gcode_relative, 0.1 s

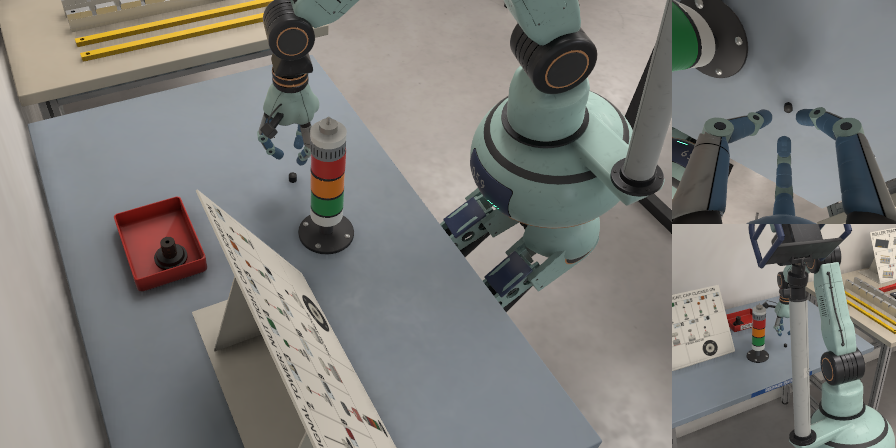R 432 -81 867, 0 1 -100, 25 -97 -1, 33, tips 0 -24 147, 21 12 146, -21 12 147. Base. Camera 768 804 1712, -29 -61 -74, -91 41 2

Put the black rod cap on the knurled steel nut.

G91 G1 X-1.0 Y-2.7 Z-11.4 A0.1 B0.1 C0.3 S32.4
